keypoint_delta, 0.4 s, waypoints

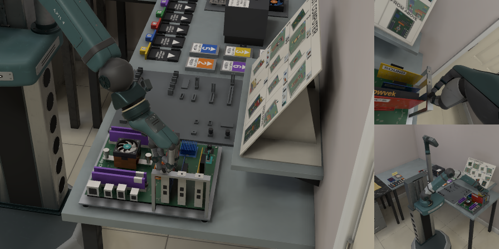R -31 890 1021, 4 100 -3, 78 -5 -62, 0, tips 10 36 124, 18 57 126, 7 45 70. Base. Camera 1040, 1 60 80, 100 -2 0

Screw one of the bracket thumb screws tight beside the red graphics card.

R499500500495499505506499496t508494501i498505500m500500499 B500500500
